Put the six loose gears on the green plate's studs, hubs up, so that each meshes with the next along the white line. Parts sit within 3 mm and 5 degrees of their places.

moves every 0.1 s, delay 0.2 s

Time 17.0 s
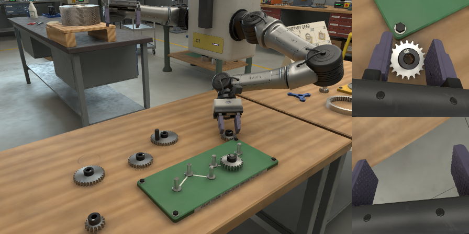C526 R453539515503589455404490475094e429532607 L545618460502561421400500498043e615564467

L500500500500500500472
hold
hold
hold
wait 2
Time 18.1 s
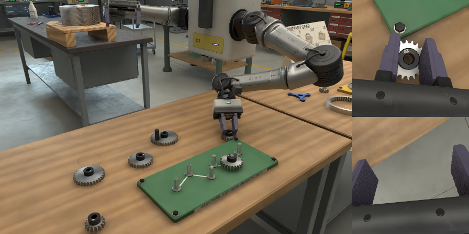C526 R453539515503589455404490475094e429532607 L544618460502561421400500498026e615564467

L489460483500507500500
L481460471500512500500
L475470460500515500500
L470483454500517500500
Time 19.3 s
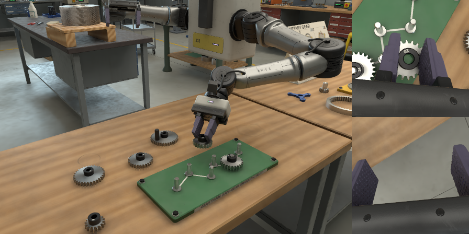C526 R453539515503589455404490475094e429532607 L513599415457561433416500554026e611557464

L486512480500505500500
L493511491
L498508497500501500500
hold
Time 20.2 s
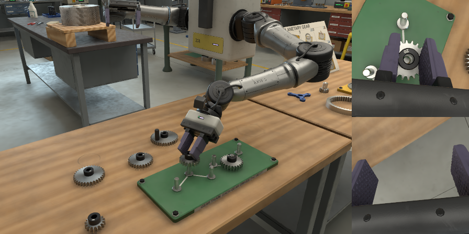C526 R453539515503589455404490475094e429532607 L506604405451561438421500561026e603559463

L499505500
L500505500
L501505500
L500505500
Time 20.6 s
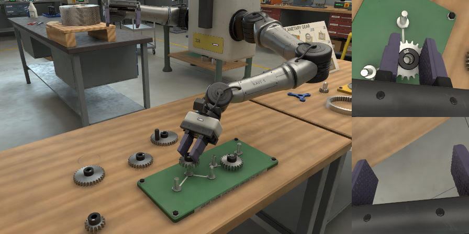C526 R453539515503589455404490475094e429532607 L506606405452561437421500561026e603560463

L500506500
L500506500
L500505500
L500505500
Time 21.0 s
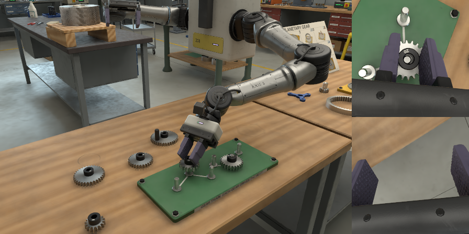C526 R453539515503589455404490475094e429532607 L506608405452561437421500561026e602561463

L500506500
L500506500
L500505500
L500505500
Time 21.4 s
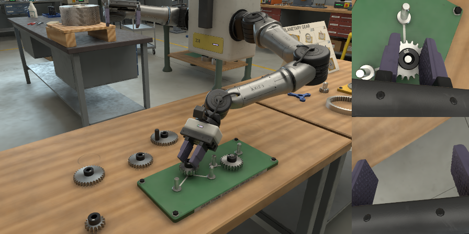C526 R453539515503589455404490475094e429532607 L506611405452561437421500561026e602562463

L500505500
L500504500
L500502500
hold
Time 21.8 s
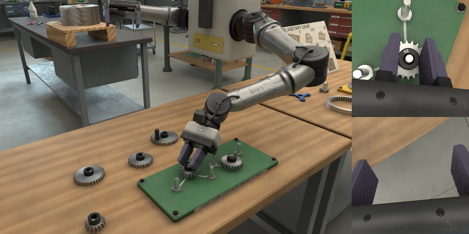C526 R453539515503589455404490475094e429532607 L506613405452561437421500561026e602563463

hold
L500501500
L500501500500500500512
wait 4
L500500500
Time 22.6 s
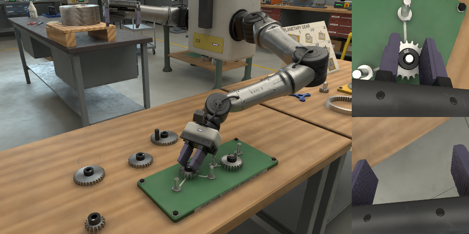C526 R453539515503589455404490475094e429532607 L506613405452561437421500561029e602563463

L500498500
L500490500
L500481501
L497474508
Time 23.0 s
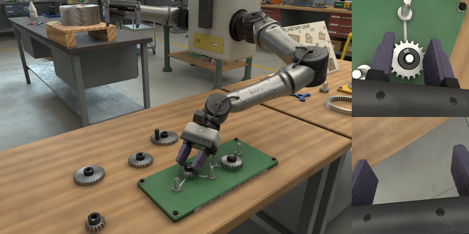C526 R453539515503589455404490475094e429532607 L506613405452561437421500561038e602562463

L494472517500501500518
L488478532500503500500
L484487543499504500500
L482495549499505500500
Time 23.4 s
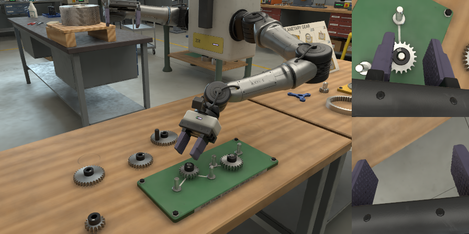C526 R453539515503589455404490475094e429532607 L504602410451561437421500562039e604559463

L482499550500505501500
L482500550500505501500
L481501550499505500500
L481501550499505500500e486503497
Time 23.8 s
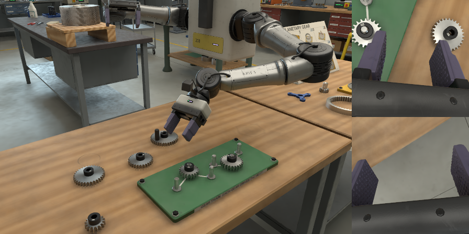C526 R453539515503589455404490475094e429532607 L498600431446560440426500567056e603561463

L482501549500505501500
L485503542500504501500
L487508535500503500500
L491511524
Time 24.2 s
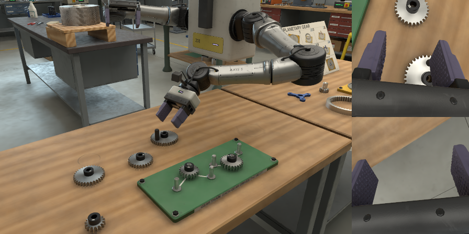C526 R453539515503589455404490475094e429532607 L491600451442559444430500572056e596563462

L495511514500501500500
L499507505
hold
hold
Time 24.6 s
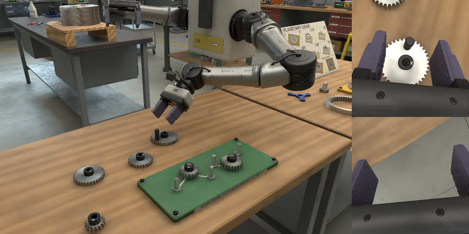C526 R453539515503589455404490475094e429532607 L488604460441559445432500573056e593566462

hold
L499509499500500500486
L499518499
L500526500500499500500
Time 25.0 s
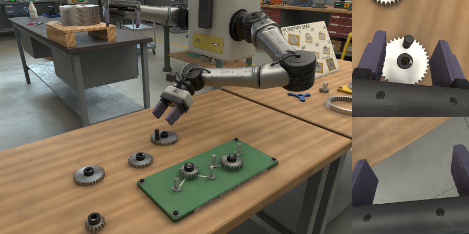C526 R453539515503589455404490475094e429532607 L488606460441558445432500573056e592566462

L500526500
L500522500
L500515500
L500507500
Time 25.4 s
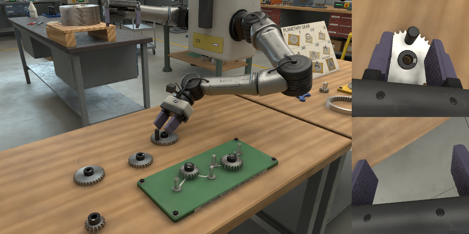C526 R453539515503589455404490475094e429532607 L487615460441558444431500573042e591570463

hold
hold
L500500500500500500472
hold
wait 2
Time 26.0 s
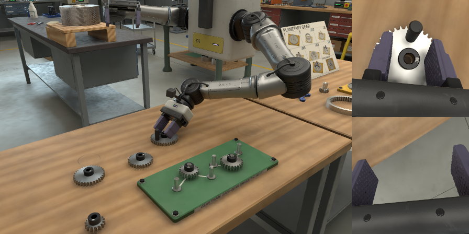C526 R453539515503589455404490475094e429532607 L487618460441558444431500573042e591572463

hold
hold
L500498500
L500490499
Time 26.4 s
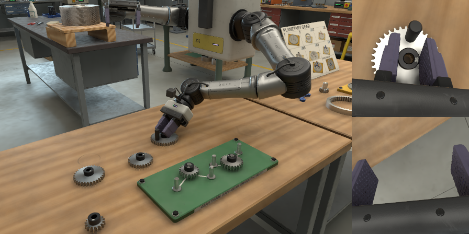C526 R453539515503589455404490475094e429532607 L487618460441558444431500573027e591572463

L501479497
L501465488
L503459478
L505462465499499500500
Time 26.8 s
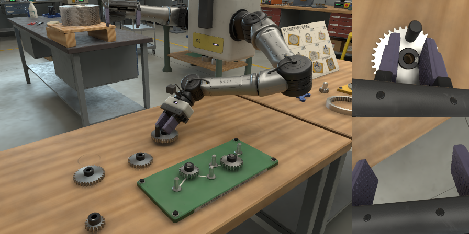C526 R453539516503589455404490475094e429532607 L488611458441559444431500573027e592568462

L507471456500498500500
L509483450
L509491447500498501500
L510496445
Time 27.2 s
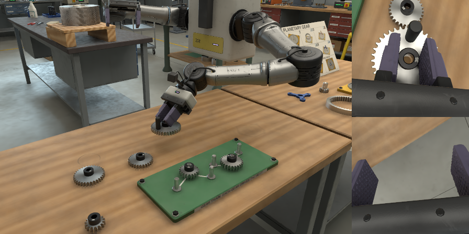C526 R453539515503589455404490475094e429532607 L490600444442559444430500572027e596563462

L509498446499498500500
L510499446
L509499447499498500500
L509499446e492495498
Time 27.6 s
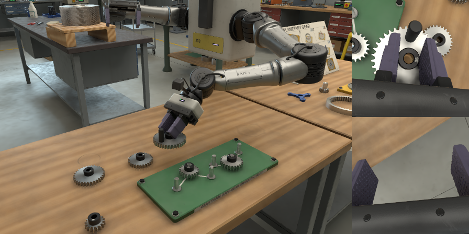C526 R453539515503589455404490475094e429532607 L493599422443559442429500570027e599560462

L509500448e488495497
L508502453500499500500
L507506461
L504510474
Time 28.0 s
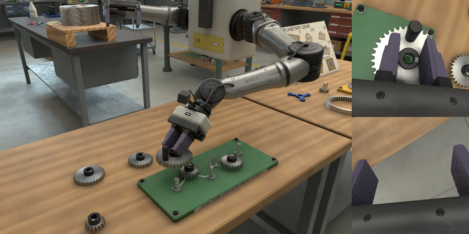C526 R453539515503589455404490475094e429532607 L496599400444558441428500569027e596559461

L503511485499499500500
L500507495
hold
hold
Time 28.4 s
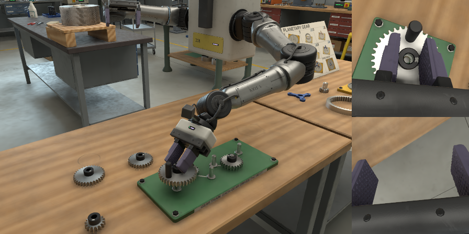C526 R453539515503589455404490475094e429532607 L498603390445558440427500568027e591560461

hold
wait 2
L500500499
L499501499
L499503499
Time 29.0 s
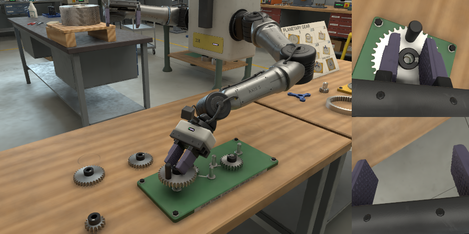C526 R453539515503589455404490475094e429532607 L498604390445558440427500568027e591560461

L499503500
L500504500
L500503500
L500503499
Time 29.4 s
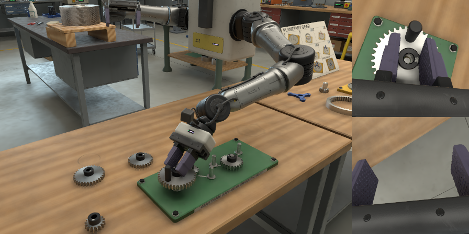C526 R453539515503589455404490475094e429532607 L497605390445558440427500568027e590561461

L500503499
L500504500
L500504500
L500504499
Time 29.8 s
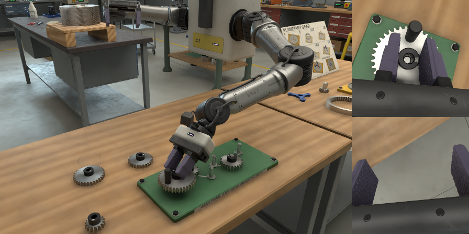C526 R453539515503589455404490475094e429532607 L497608390445558440427500568027e589562461

L500503499
L500503499
L501503499
L501503500
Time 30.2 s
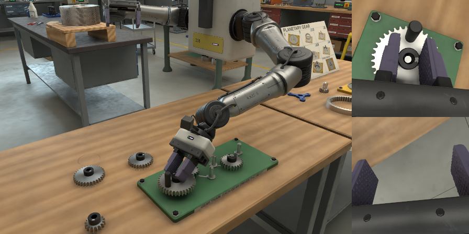C526 R453539515503589455404490475094e429532607 L497610390445558440427500568027e589563461

L500503500
L500504499
L500504499
L500502500
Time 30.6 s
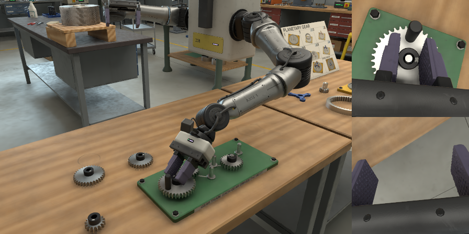C526 R453539515503589455404490475094e429532607 L497612390445558440427501568027e588564461

L500501500
hold
hold
L500500500
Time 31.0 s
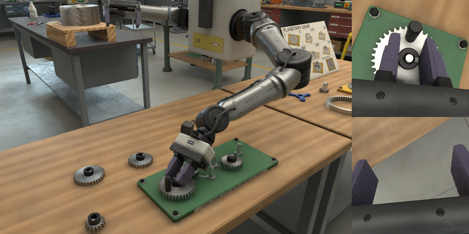C526 R453539515503589455404490475094e429532607 L497613390445558440427500568027e588564461

L500500499500500500512
hold
hold
hold
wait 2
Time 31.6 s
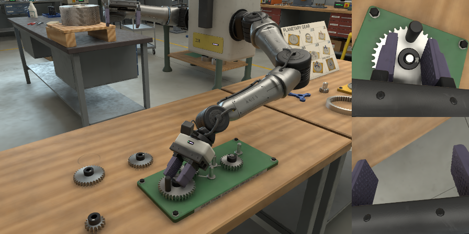C526 R453539515503589455404490475094e429532607 L497613390445558440427500568039e588564461

L500499501
L500491500
L499481501
L495473506500501500500
L489471515500503500518
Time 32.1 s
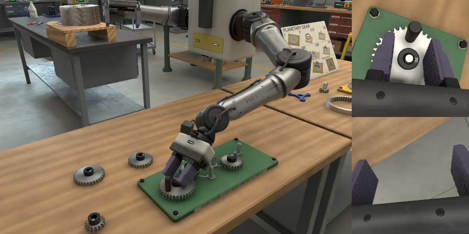C526 R453539515503589455404490475094e429532607 L497612390445558440427500568039e589564461

L479477527500504500500
L472486537500505500500
L467495543500506500500
L467499544500507501500
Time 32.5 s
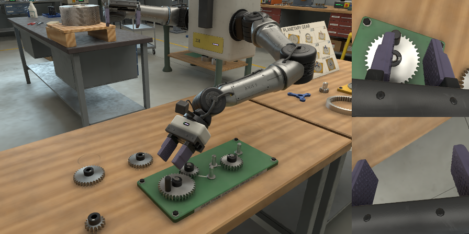C526 R453539515503589455404490475094e429532607 L491600398442558443430500571039e590560461

L467502543500507501500
L469504541500506500500
L473509536500505500500
L478514529500504501500
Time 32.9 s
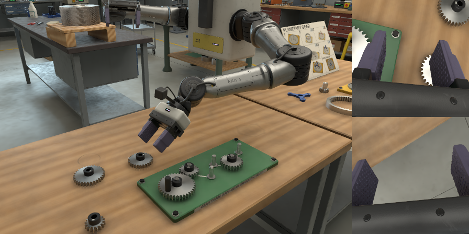C526 R453539515503589455404490475094e429532607 L480600414437558447436500576057e587561461

L487517517
L494515508500502500500
L499509502
hold
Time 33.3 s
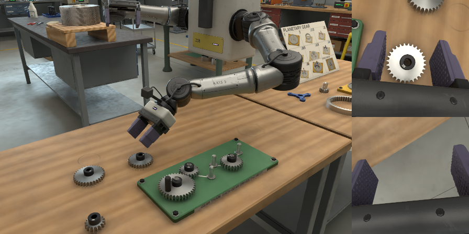C526 R453539515503589455404490475094e429532607 L471606427434557451440500580057e581566461

hold
hold
L499507499500500500486e498500500
L499515499e495503500
L499520500
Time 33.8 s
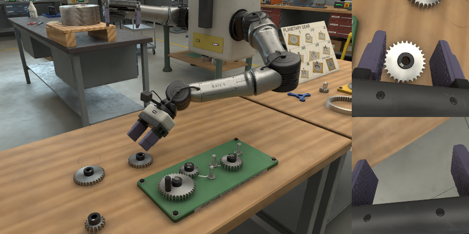C526 R453539515503589455404490475094e429532607 L471607427434557452441500581057e581566462

L500520500
L500517500
L500512500
L500507500
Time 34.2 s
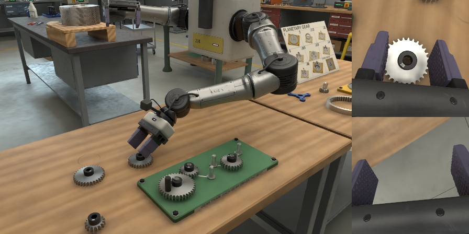C526 R453539515503589455404490475094e429532607 L470614427434557452441500581047e579569462

hold
hold
L500499500500500500472
hold
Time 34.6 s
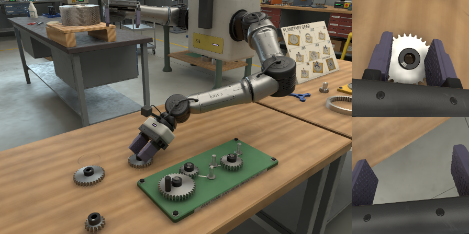C526 R453539515503589455404490475094e429532607 L470618427434557452441500581043e579570462

hold
hold
hold
hold
L500498500
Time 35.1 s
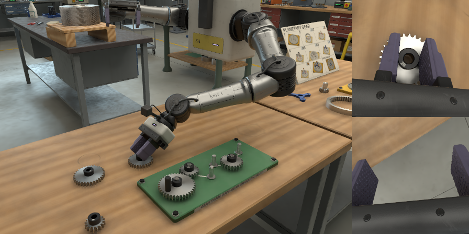C526 R453539515503589455404490475094e429532607 L470617427434557452441500581027e579570462

L501489500
L504477498500499500500
L513464492500495500500
L525458487499491500500
L538464481499487500500
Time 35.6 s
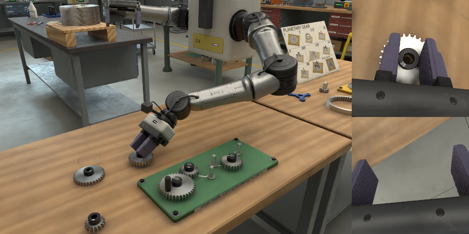C526 R453539515503589455404490475094e429532607 L471613427434558451440500580027e580568462

L548476477500485500500
L554489474500483500500
L556495473500483501500
L556499473500483500500
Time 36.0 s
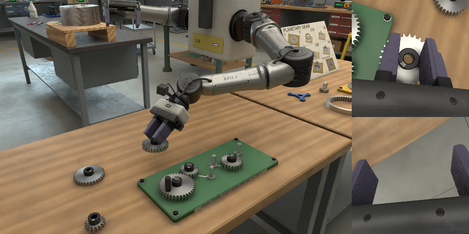C526 R453539515503589455404490475094e429532607 L485600420444558441428500569027e591562461

L555500474500484500500
L550503476500486500500
L543506480500489500500
L529509486499493500500
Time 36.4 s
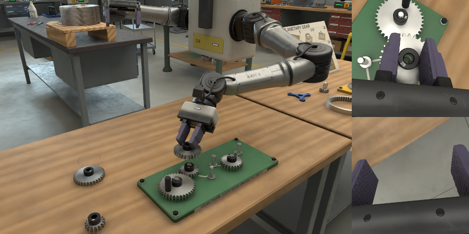C526 R453539515503589455404490475094e429532607 L511599407461558428412500548027e607559464

L517510492
L506506497500499500500
L502502499
hold
